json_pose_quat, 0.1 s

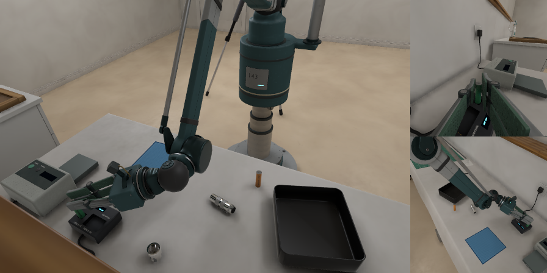R 1160 -158 102, 48 -83 -28, -87 -50 1, 17. Camera 1394 439 687, -68 -42 -60, -49 87 -6
{"arm": {"position": [1.160, -0.158, 0.102], "rotation": [0.303, 0.693, -0.399, 0.518], "gripper": 0.017}}

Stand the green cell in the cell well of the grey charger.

{"arm": {"position": [1.159, -0.155, 0.098], "rotation": [0.312, 0.678, -0.392, 0.538], "gripper": 0.000}}
